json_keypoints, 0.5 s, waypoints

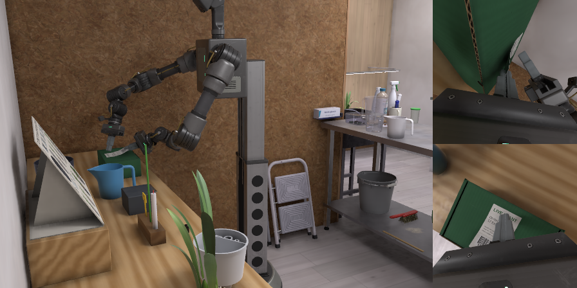R 607 -52 123, 27 34 -90, 78 -63 0, 0. L 518 -59 115, 86 -37 -35, 41 9 91, 0. Base. Camera 500 2040 624, -20 -95 -23, -98 21 -2
{"right": {"points": [575.0, -92.7, 231.1, 599.5, -45.7, 123.0, 615.1, -58.2, 123.0]}, "left": {"points": [415.0, -14.1, 157.8, 522.2, -57.6, 124.5, 513.9, -59.4, 106.1]}, "base": [0.0, 0.0, 0.000]}

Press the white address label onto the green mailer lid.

{"right": {"points": [572.8, -85.0, 208.4, 597.5, -37.9, 100.4, 613.1, -50.4, 100.3]}, "left": {"points": [413.0, -14.5, 152.3, 520.1, -58.1, 118.6, 511.9, -59.8, 100.5]}, "base": [0.2, 0.0, 0.000]}
